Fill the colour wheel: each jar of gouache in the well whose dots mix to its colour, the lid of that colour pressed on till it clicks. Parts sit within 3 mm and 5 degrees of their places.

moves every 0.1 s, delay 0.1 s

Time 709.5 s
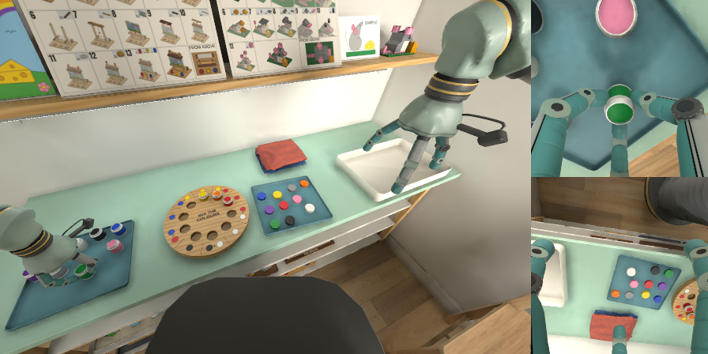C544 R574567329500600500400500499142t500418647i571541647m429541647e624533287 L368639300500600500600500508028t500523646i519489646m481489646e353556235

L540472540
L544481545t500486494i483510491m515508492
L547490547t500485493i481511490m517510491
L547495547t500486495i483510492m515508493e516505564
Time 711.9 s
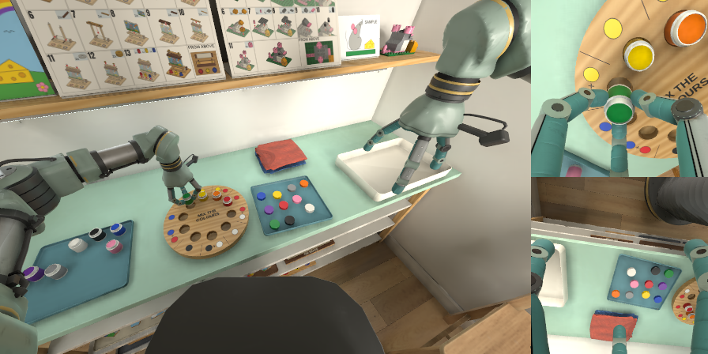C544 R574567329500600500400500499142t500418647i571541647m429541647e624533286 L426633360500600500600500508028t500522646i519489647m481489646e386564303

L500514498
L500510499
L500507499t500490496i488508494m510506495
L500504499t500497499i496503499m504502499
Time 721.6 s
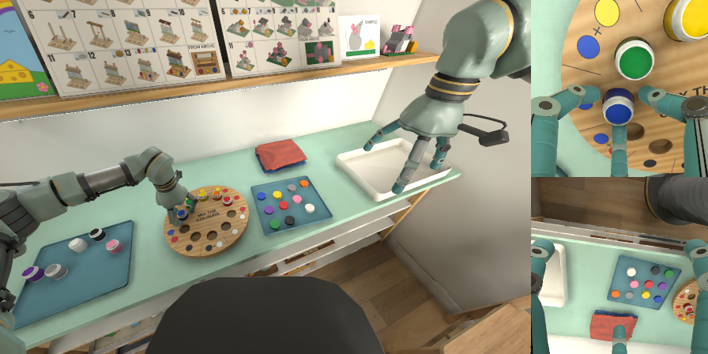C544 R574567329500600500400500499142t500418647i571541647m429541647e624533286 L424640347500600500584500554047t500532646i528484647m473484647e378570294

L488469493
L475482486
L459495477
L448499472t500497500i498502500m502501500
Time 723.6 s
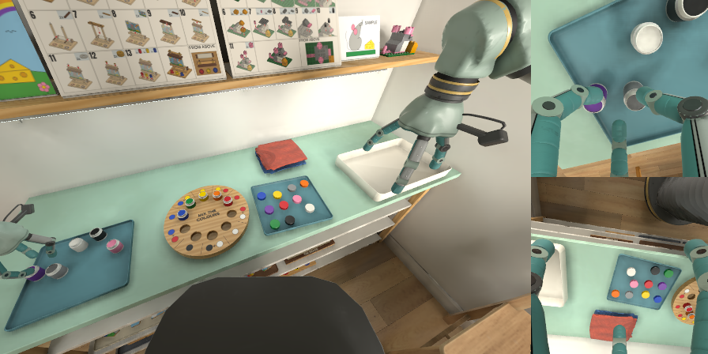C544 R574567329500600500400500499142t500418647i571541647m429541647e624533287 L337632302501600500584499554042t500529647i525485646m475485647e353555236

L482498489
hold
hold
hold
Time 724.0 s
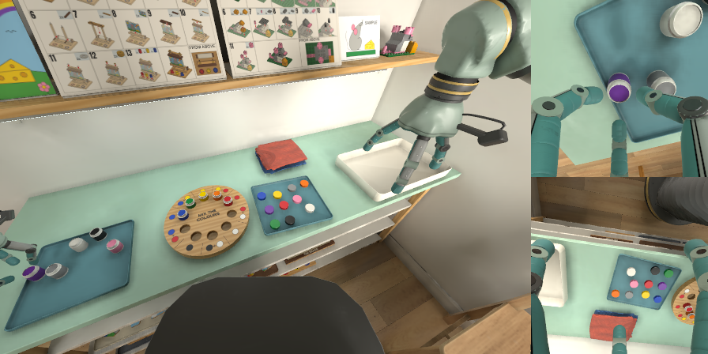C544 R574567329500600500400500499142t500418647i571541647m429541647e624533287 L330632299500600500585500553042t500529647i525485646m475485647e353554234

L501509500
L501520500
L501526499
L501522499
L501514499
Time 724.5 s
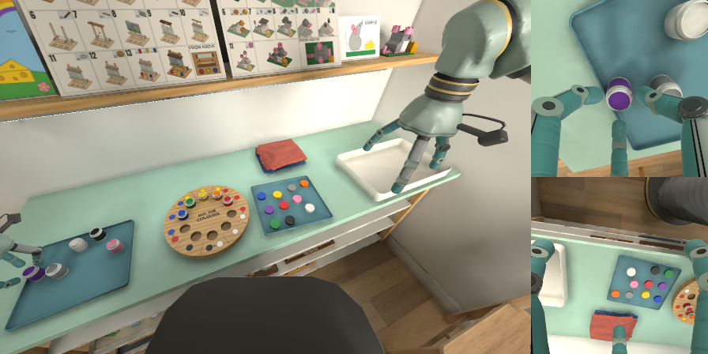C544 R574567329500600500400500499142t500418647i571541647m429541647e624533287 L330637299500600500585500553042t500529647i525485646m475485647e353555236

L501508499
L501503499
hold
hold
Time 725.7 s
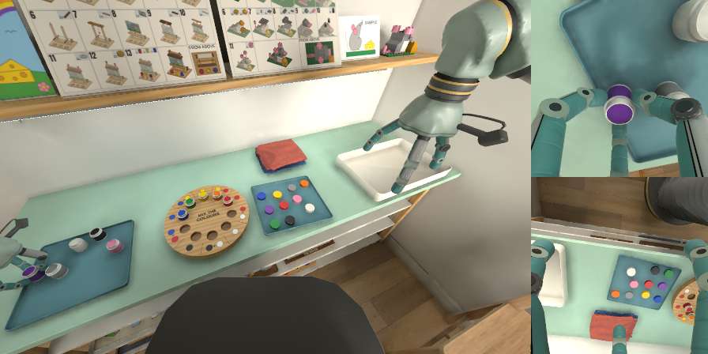C544 R574567329500600500400500499142t500418647i571541647m429541647e624533287 L330642299500600500584500554029t500523647i520488646m480488647e353556237

L501496499t500488495i485509493m514508493
L502486499
L506473501
L519463506
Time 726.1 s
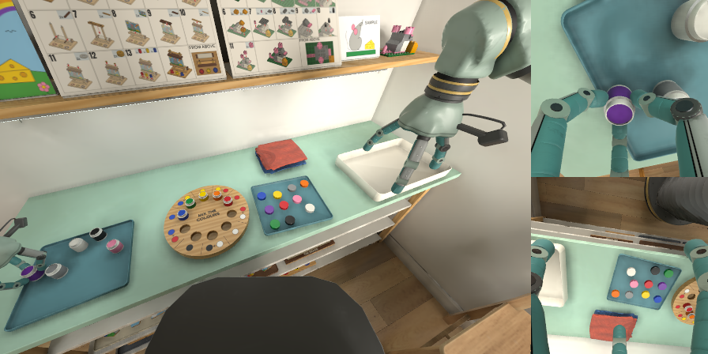C544 R574567329500600500400500499142t500418647i571541647m429541647e625533287 L330640299500600500584500553028t500522647i519489646m480489646e353556237

L535461512
L550470517
L558481520t500487494i484510492m516509492
L562492522t500485493i482511490m518510490
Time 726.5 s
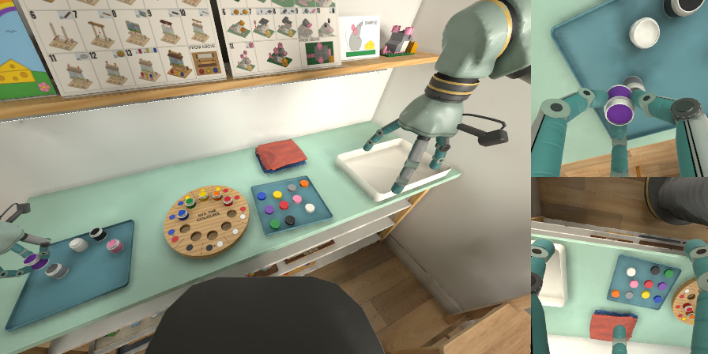C544 R574567329500600500400500499142t500418647i571541647m429541647e624533287 L342628303500600500584500554028t500522647i519489646m480489646e353554235

L563497522t500484492i480512489m520511489
L563499522t500487494i483511491m517509491
L563499521t500489495i486509493m514508493
Re499500501 L563498521e505506537
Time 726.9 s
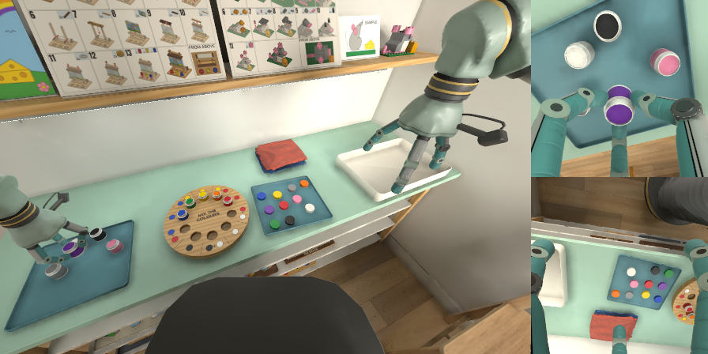C544 R574567329500600500400500499142t500418647i571541647m429541647e624533287 L363628311500600500584500554028t500522646i519489646m481489646e353556241

L564498522
L563498522
L563499522
L563499521
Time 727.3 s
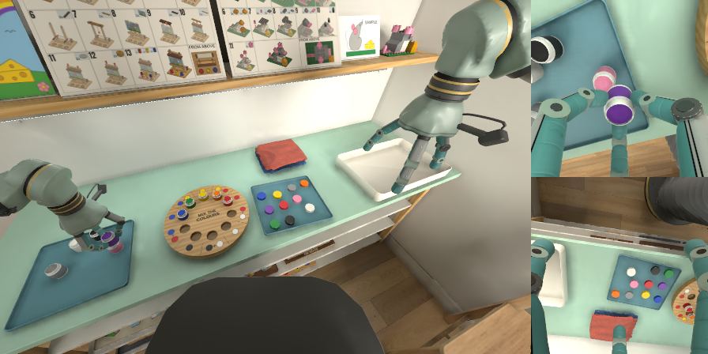C544 R574567329500600500400500499142t500418647i571541647m429541647e624533287 L385627319500600500584500554028t500522646i519489646m480489646e355558253

L563499522
L563498522
L563498522
L561498521
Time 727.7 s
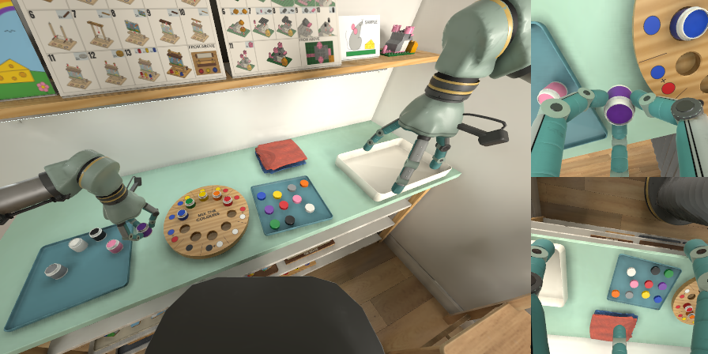C544 R574567329500600500400500499142t500418647i571541647m429541647e624533286 L407628327500600500584500554028t500522646i519489646m480489646e361561270

L557498520
L546499516
L534499511
L519499505
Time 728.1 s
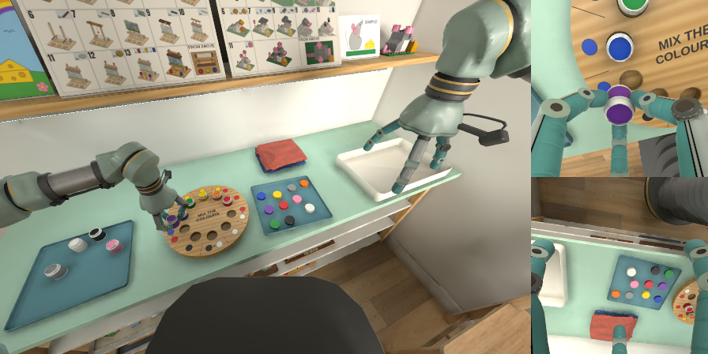C544 R574567329500600500400500499142t500418647i571541647m429541647e624533286 L425627333500600500584500553028t500522646i519489646m480489646e371564286

hold
hold
hold
hold
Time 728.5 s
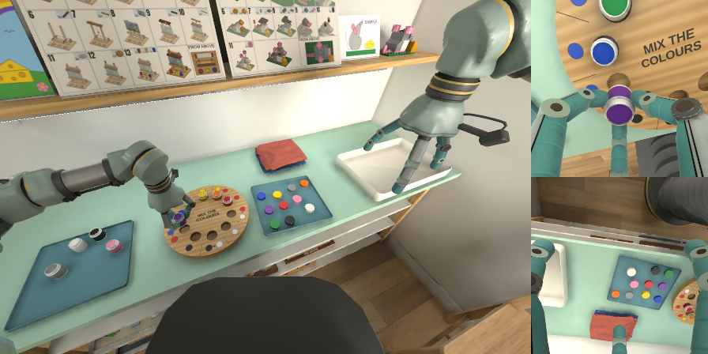C544 R574567329500600500400500499142t500418647i571541647m429541647e624533286 L429627334500600500584500554028t500522646i519489646m480489646e374564290

hold
hold
hold
L499499499
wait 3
L500510499
L499521499
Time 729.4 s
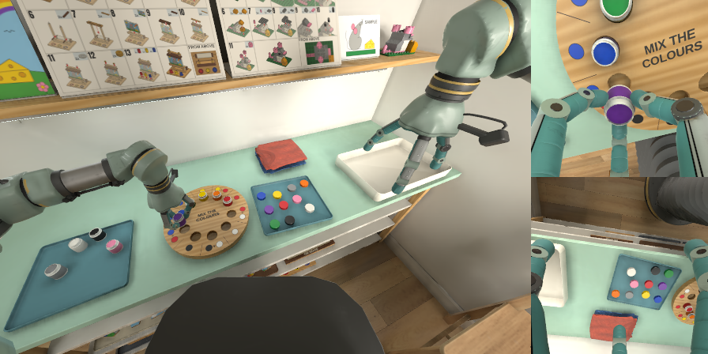C544 R574567329500600500400500499142t500418647i571541647m429541647e624533286 L428628334500600500584500554028t500522646i519489646m480489646e374564290

L499527499
L500523499
L500517499
L500513499
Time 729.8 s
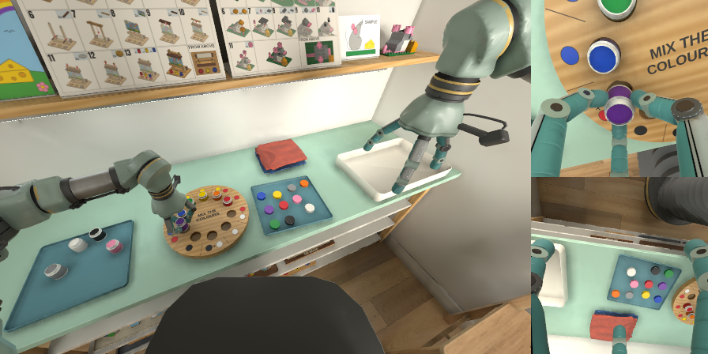C544 R574567329500600500400500499142t500418647i571541647m429541647e624533286 L428635334500600500584500554028t500522646i519489646m480489646e374568290

L500510499
L500508499t500492496i489507495m511505495
Lt500497499i496502499m504502499
Lt500501500i501500500m499500500
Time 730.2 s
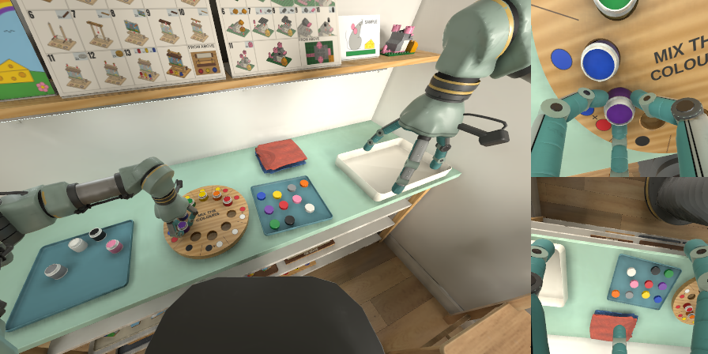C544 R574567329500600500400500499142t500418647i571541647m429541647e624533286 L428640334500600500584500554028t500522646i519489646m480489646e375571290

Lt500502500i502499500m498499500
Lt500503500i503498500m497498500
Lt500504500i503498500m497498500
Lt500507500i507496500m493496500
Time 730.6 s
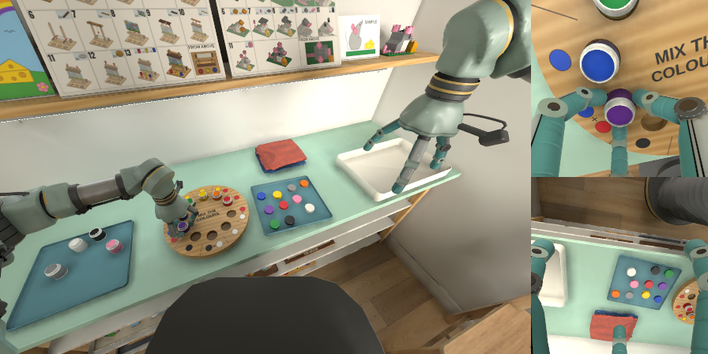C544 R574567329500600500400500499142t500418647i571541647m429541647e624533286 L428640334500600500584500554034t500525646i521487646m478487646e375571290

Lt500508500i507496500m493496500
Lt500505500
Li502499500m498499500
L500496499
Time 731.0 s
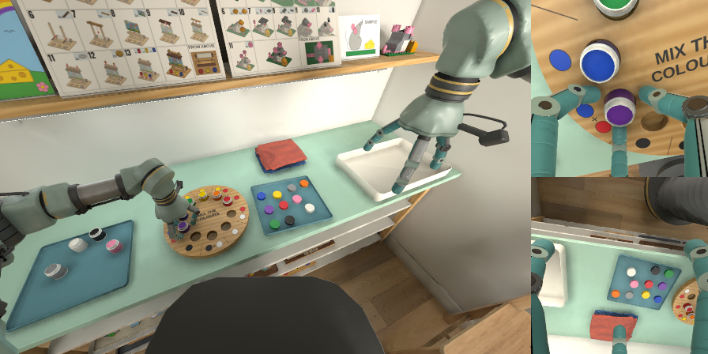C544 R574567329500600500400500499142t500418647i571541647m429541647e624533286 L428640334500600500584500554049t500533646i528484646m471484646e375571290

L500482499t500499500
L498468499m501500500
L489469496
L476482491
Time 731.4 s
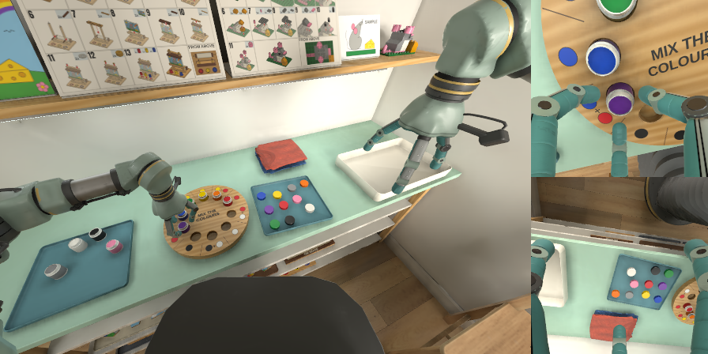C544 R574567329500600500400500499142t500418647i571541647m429541647e624533286 L428634334500600500585500553048t500532646i528484646m472484646e374569289

L460495486
L447499484t500497500i497502500m502502500
L440500481
L438499480t500492498i491506497m509506497
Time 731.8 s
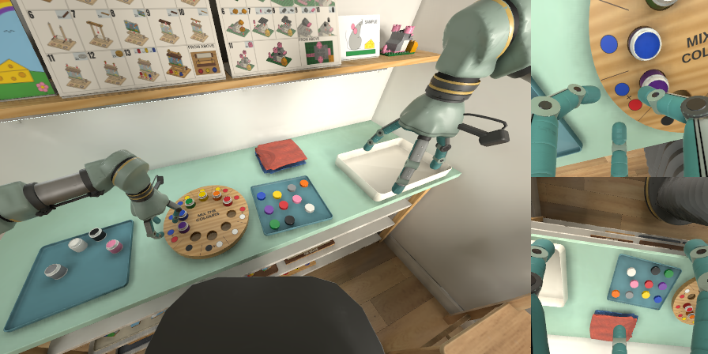C544 R574567329500600500400500499142t500418647i571541647m429541647e624533286 L414632330500600500584500553045t500530646i527484646m473484646e367565281

L438499480t500499500i499501500m501501500
L439498481t500493498i492505497m508505497
L441499482t500503501i503498502m497498502
L445499483
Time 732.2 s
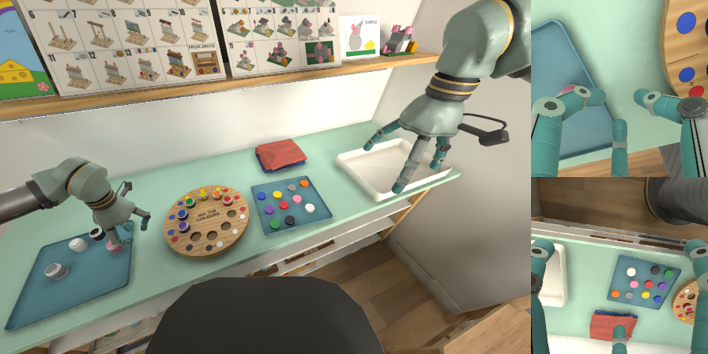C544 R574567329500600500400500499142t500418647i571541647m429541647e624533286 L393632324500600500584500554032t500525645i521488645m479488644e359562265

L455499485m496497502
L467498488
L482498493
hold
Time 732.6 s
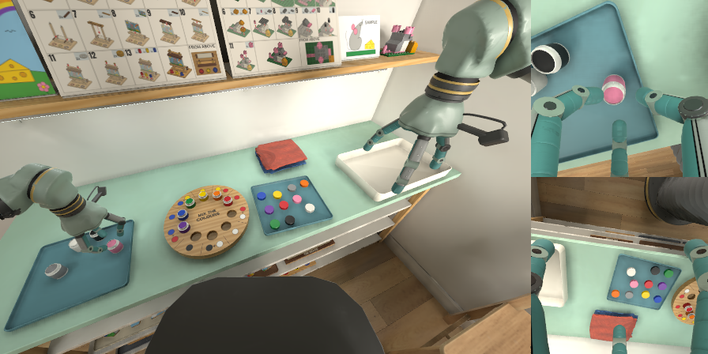C544 R574567329500600500400500499142t500418647i571541647m429541647e624533287 L378632319500600500585500553041t500529646i525486647m475486646e356560254

hold
hold
hold
hold
hold
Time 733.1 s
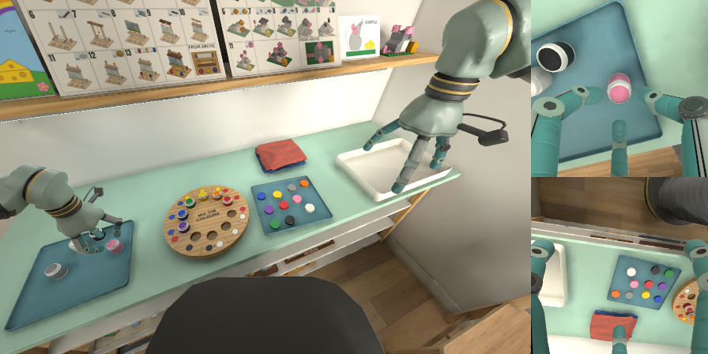C544 R574567329500600500400500499142t500418647i571541647m429541647e624533287 L377632319500600500584500554041t500529646i525486647m475486646e355559253

L501498500
hold
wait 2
L501509499
L501520498
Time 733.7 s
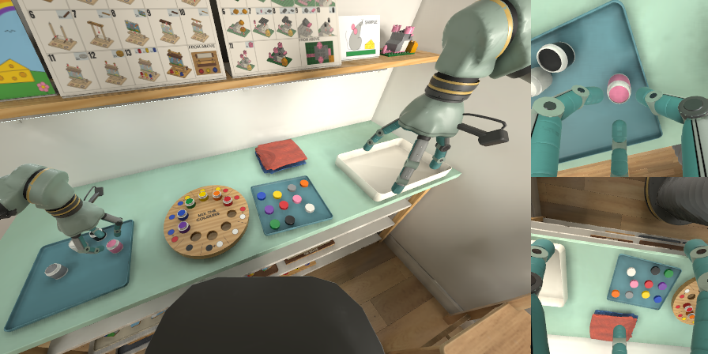C544 R574567329500600500400500499142t500418647i571541647m429541647e624533287 L377632319500600500584500554041t500529646i525486647m475486646e355559253

L501526498
L500523499
L500515499
L500508499
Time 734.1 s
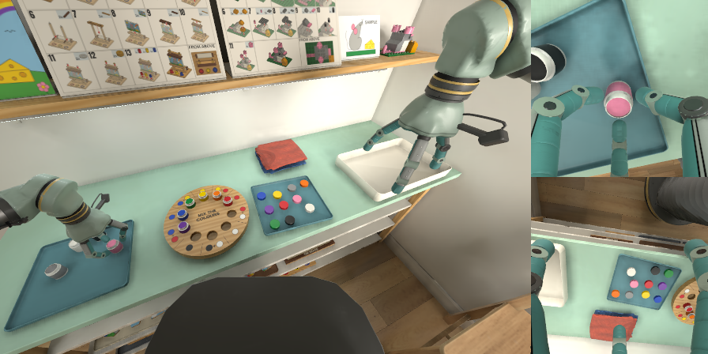C544 R574567329500600500400500499142t500418647i571541647m429541647e624533287 L377640319500600500584500553041t500529646i525486647m475486646e356561254

L501503499
hold
hold
Lt500497500i496502500m503502500
Lt500490500m508505500
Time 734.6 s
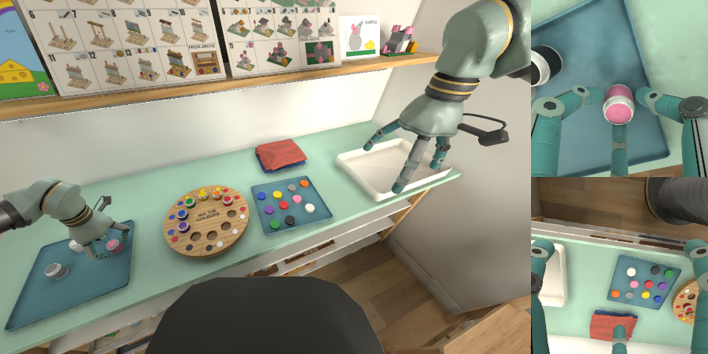C544 R574567329500600500400500499142t500418647i571541647m429541647e624533287 L377642319500600500584500554041t500529646i525486647m475486646e356562255

Lt500493500i495503500m504502500
Li495503500m504502500
Lt500498499i496502498m504502498
Lt500492497i489506495m511507495
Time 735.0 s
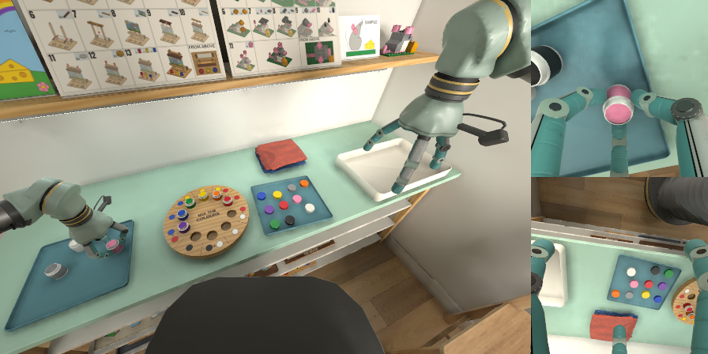C544 R574567329500600500400500499142t500418647i571541647m429541647e624533287 L377642319500600500584500554031t500522647i521488647m479488647e356562255

L501497499t500488495i485509492m516510492
L504486500i486508493m515509493
L509474502
L523465507
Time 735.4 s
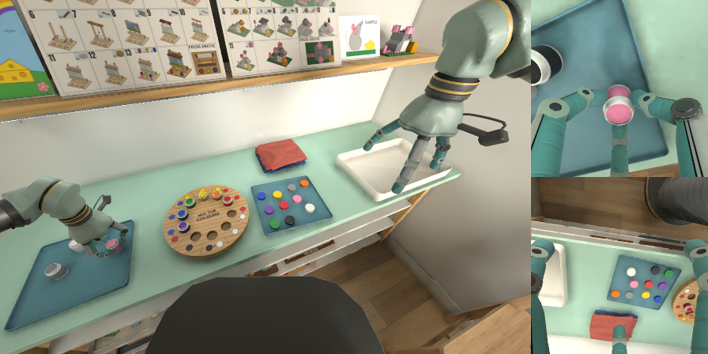C544 R574567329500600500400500499142t500418647i571541647m429541647e624533287 L377640319500600500584500554028t500522646i520489646m481489646e356562255

L539465512
L553472517e511499536
L560480520e515500544
L563489521
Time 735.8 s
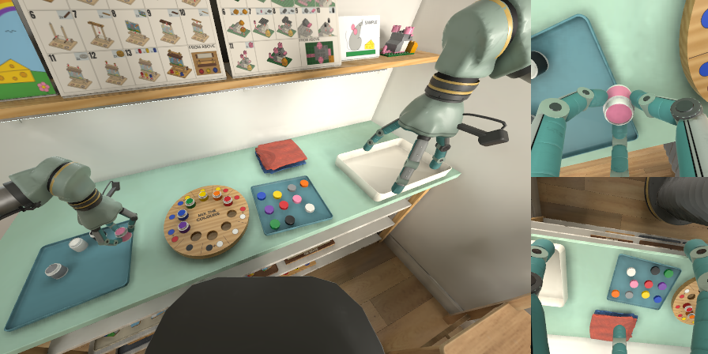C544 R574567329500600500400500499142t500418647i571541647m429541647e624533287 L390629324500600500585500553028t500522646i520489646m481489646e357561260

L564494521
L564498520
L563498520
L563499520
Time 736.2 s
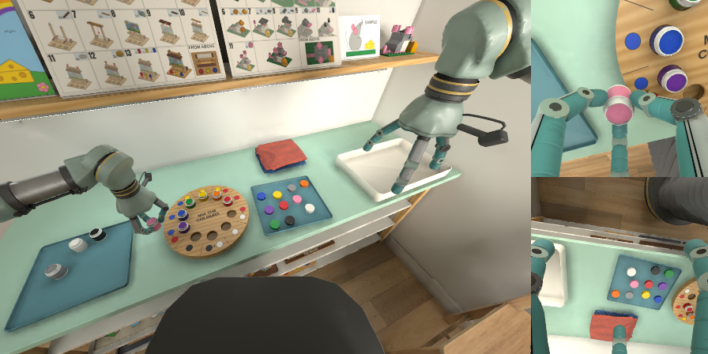C544 R574567329500600500400500499142t500418647i571541647m429541647e624533286 L412628331500600500584500554028t500522646i520489646m481489646e364562276

L563499521
L564499521
L564499521
L563498521
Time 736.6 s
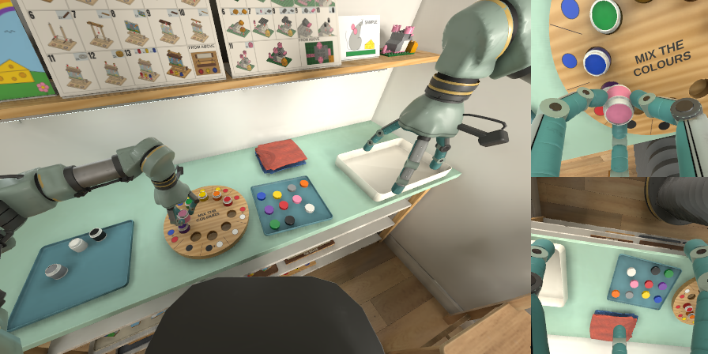C544 R574567329500600500400500499142t500418647i571541647m429541647e624533286 L434628339500600500584500554028t500522646i520489646m481489646e377565293

L562499520
L560498520
L557499518
L547498515
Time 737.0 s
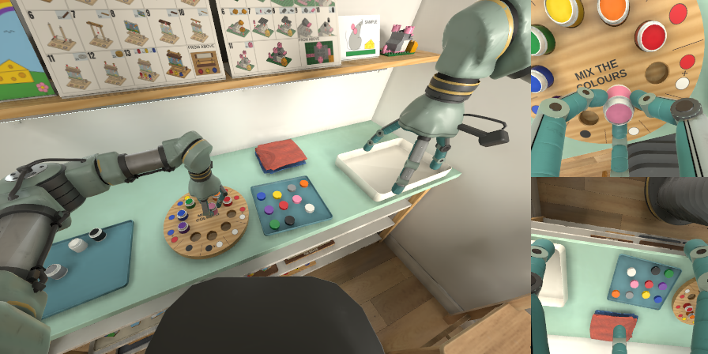C544 R574567329500600500400500499142t500418647i571541647m429541647e624533286 L456628346500600500584500554028t500522646i520489646m481489646e394566308

L535499510
L519498505
hold
hold
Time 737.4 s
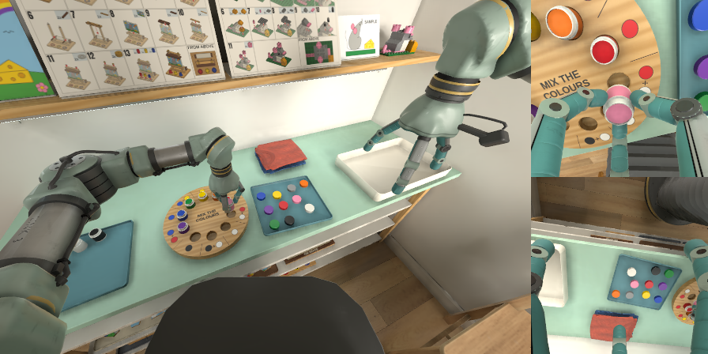C544 R574567329500600500400500499142t500418647i571541647m429541647e624533286 L467628350500600500584500553028t500522646i520489646m481489646e406566315

hold
L499499499
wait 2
L499499499
L498499499
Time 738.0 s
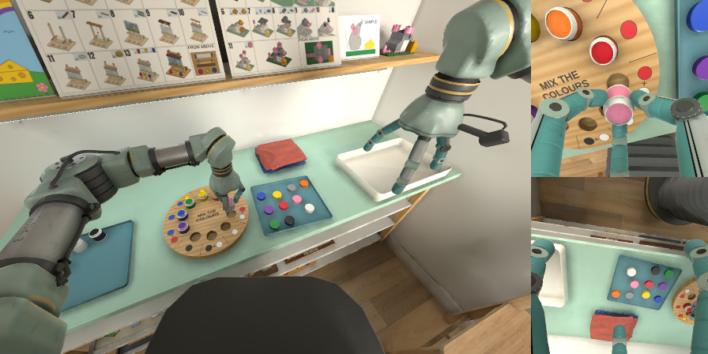C544 R574567329500600500400500499142t500418647i571541647m429541647e624533286 L468628350500600500584500554028t500522646i520489646m481489646e406567315

hold
L498499499
hold
hold
L500510499
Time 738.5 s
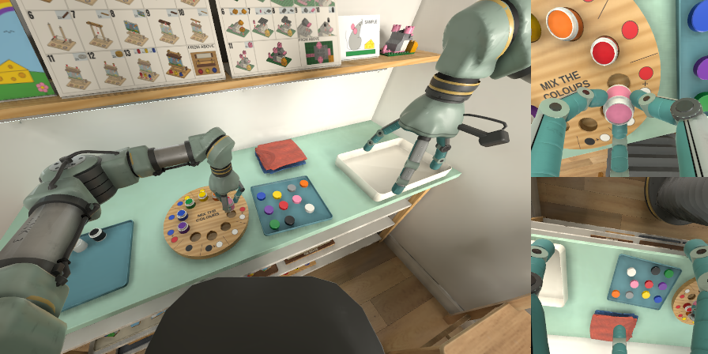C544 R574567329500600500400500499142t500418647i571541647m429541647e624533286 L467628350500600500584500553028t500522646i520489646m481489646e406567315

L500520499
L500527499i487508494m513509494
L500523499
L499518499
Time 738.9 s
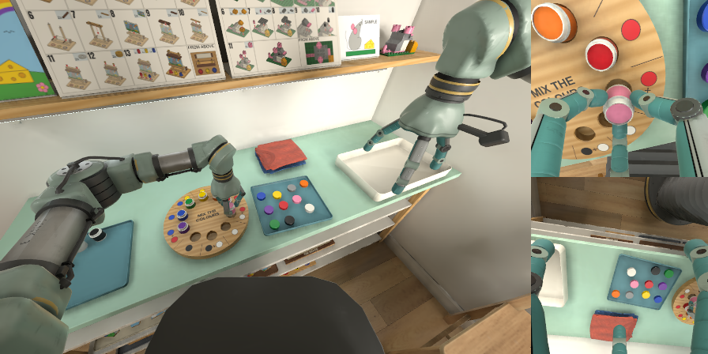C544 R574567329500600500400500499142t500418647i571541647m429541647e624533286 L467635350500600500584500553028t500522646i520489646m480489646e407570314

L499513498
L499510499
L499507499t500491496i491506496m510506495
Lt500497499i497502499m504502499
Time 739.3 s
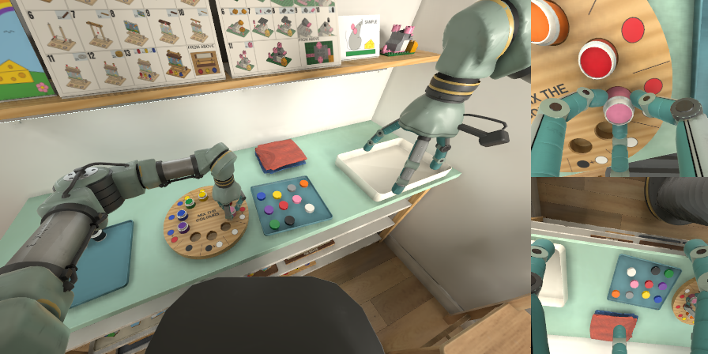C544 R574567329500600500400500499142t500418647i571541647m429541647e624533286 L467640350500600500584500554028t500522646i520489646m480489646e407574314

Lt500501500i501500500m499500500
Lt500503500i502499500m498499500
Lt500504500i502499500m497499500
Lt500504500i503498500m496498500
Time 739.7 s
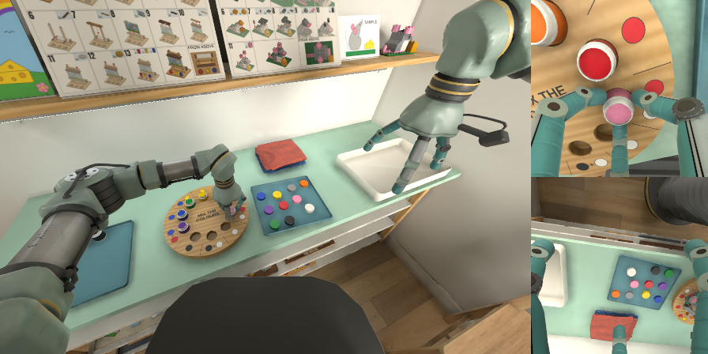C544 R574567329500600500400500499142t500418647i571541647m429541647e624533286 L467640350500600500584500554033t500524646i522488646m479488647e407574314

Lt500507500i506496500m494496500
Lt500506500i506496500m493496500
hold
Li501499500m498499500
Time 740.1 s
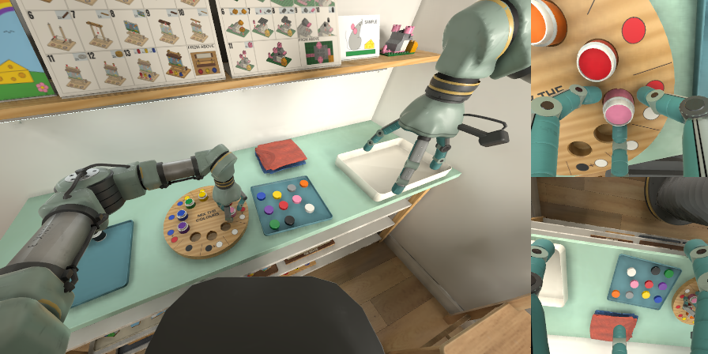C544 R574567329500600500400500499142t500418647i571541647m429541647e624533286 L467641350500600500584500554046t500531646i527484646m473485646e407574314

L499497499
L499482499
L498469499
L488469496500501500500
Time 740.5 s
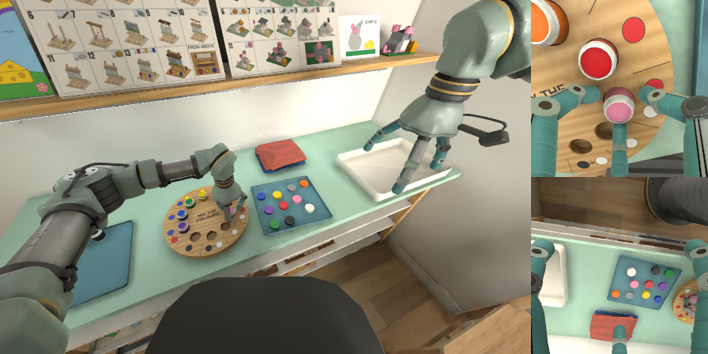C544 R574567329500600500400500499142t500418647i571541647m429541647e624533286 L467638350500600500584500553048t500532646i528484646m472484646e407574314

L474482492500502500500e479493491
L456494488500504500500e464497481
L444499486500505500500t500497500i498502500m503501500e456498474
L436499484500506500500t500496499i495503499m505502499e452494469
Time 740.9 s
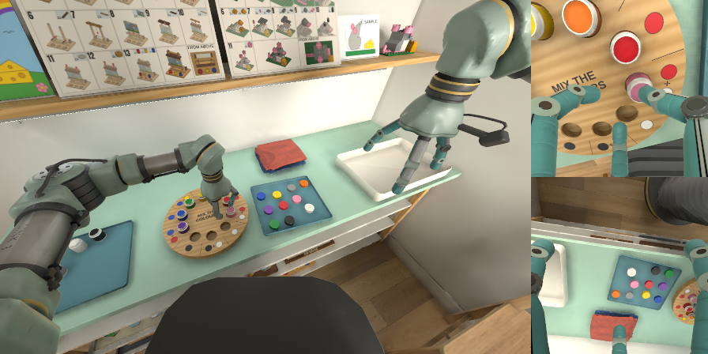C544 R574567329500600500400500499142t500418647i571541647m429541647e624533286 L458632347500600500586500551048t500532646i527484646m472484646e400569311

L435499483500507500500t500498500i498502500m502501500
L435499482499507500500t500496499i494503498m506503498
L436498483500507500500t500490497i488507495m512507495
L436499483500506500500t500501501i501499501m499500501
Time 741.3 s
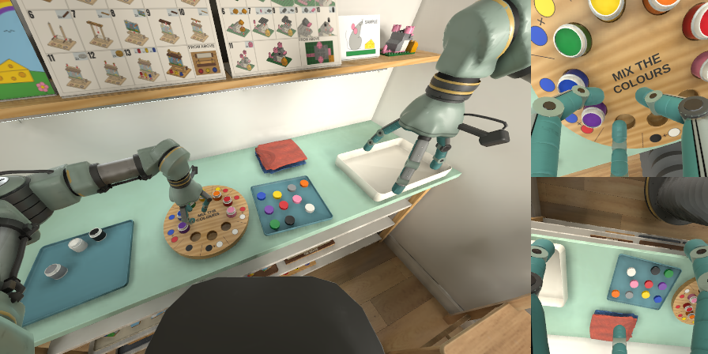C544 R574567329500600500400500499142t500418647i571541647m429541647e624533286 L436632342500600500590500544037t500527646i523487645m477487645e383567299

L435499483500506500500
L435499483499506500500t500506502m493496503
L435499483500506500500
L436498483500506500500
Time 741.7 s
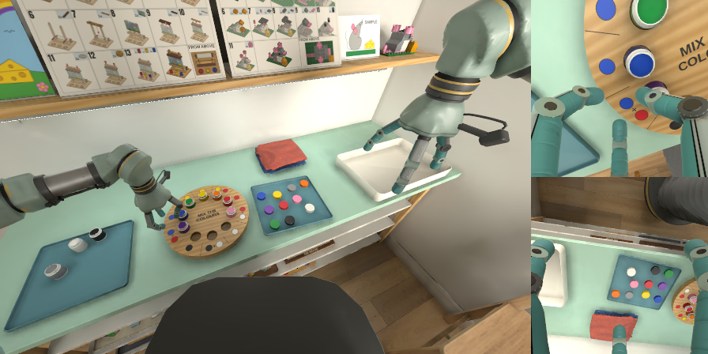C544 R574567329500600500400500499142t500418647i571541647m429541647e624533286 L413632337500600500593500537040t500529647i524486647m476486646e370564285

L436499483500506501500
L436499483500506501500
L436499484500507501500
L436498483500507500500
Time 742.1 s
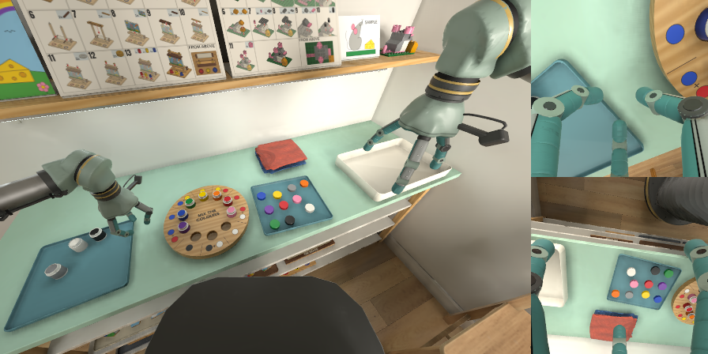C544 R574567329500600500400500499142t500418647i571541647m429541647e624533286 L391632331500600500595500530041t500529647i525485647m475486647e361561270

L437498483500507500500
L437498483500506500500
L437499483500506500500
L438499484500506501500
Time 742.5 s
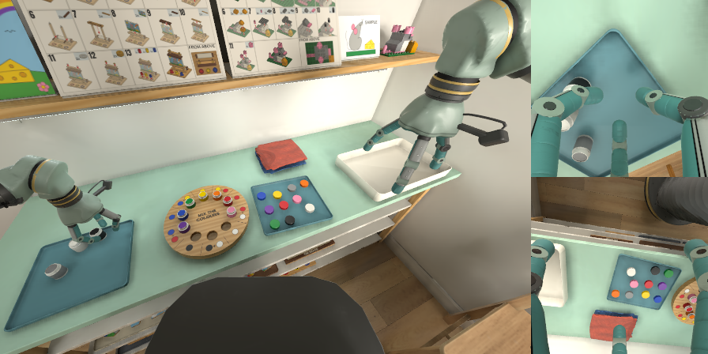C544 R574567329500600500400500499142t500418647i571541647m429541647e624533287 L369632326500600500597500522041t500529647i525485647m475486647e357559259

L442499485500506501500
L453498488500505501500
L465498490
L482498494500502500500
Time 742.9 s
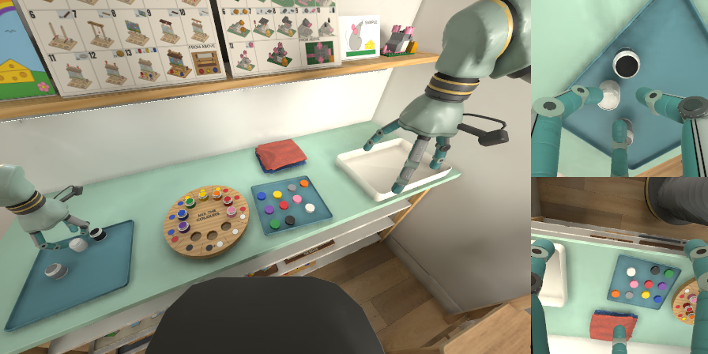C544 R574567329500600500400500499142t500418647i571541647m429541647e624533287 L349632321500600500599500516041t500529647i525485647m475486647e355558253

hold
hold
L501498499
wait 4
L502497499
hold
